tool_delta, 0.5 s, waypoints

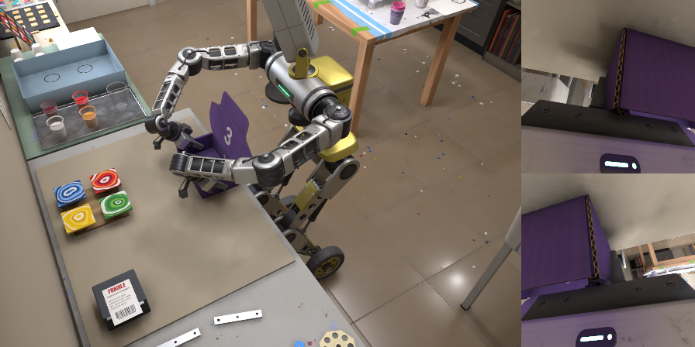R -229 1152 1244, 59 74 31, -46 0 89, 9. L -129 1159 1049, 57 77 30, -47 0 88, 11. Base. Camera 1196, 0 72 69, 100 0 0

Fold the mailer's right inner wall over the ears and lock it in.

R502499499502500501491 L510500516499495499498 B500500500
